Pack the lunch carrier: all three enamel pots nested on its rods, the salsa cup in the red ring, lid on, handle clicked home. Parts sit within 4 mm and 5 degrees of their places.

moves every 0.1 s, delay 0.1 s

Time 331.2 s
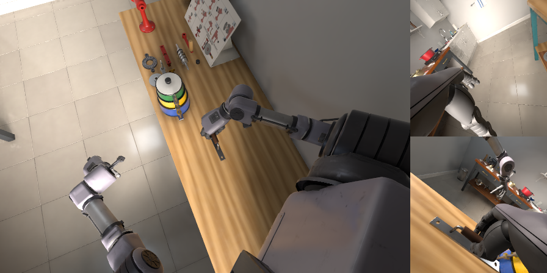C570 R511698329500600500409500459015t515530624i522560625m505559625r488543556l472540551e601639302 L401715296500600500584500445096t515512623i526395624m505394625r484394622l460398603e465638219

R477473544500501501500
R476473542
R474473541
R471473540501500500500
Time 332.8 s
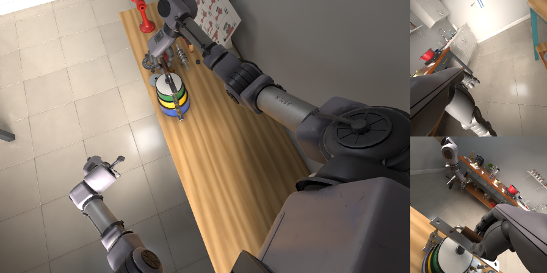C570 R463668388498600500409499459015t515530624i522560625m505559625r488543556l472540551e530622335 L401715296500600500584500445096t515512623i526395624m505394625r484394622l460398603e465639219

hold
hold
hold
hold
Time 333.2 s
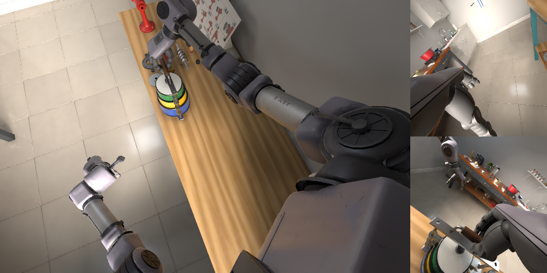C570 R463669388498600501409499459015t515530624i522560625m505559625r488543556l472540551e530622334 L401715296500600500584500445096t515512623i526395624m505394625r484394622l460398603e465638219

R500500501
R500500502
hold
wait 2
R500507500499500500500
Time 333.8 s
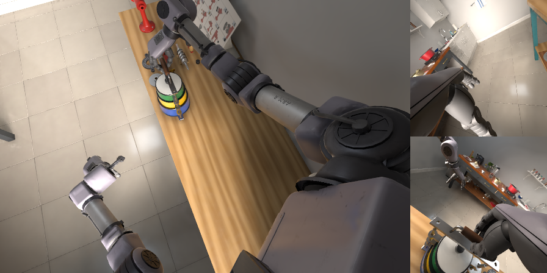C570 R463669388498600501409499459015t515530624i522560625m505559625r488543556l472540551e530622335 L401715296500600500584500445096t515512623i526395624m505394625r484394622l460398603e465638219

R499515500
R499517499499500501500
R500514499
R501512500
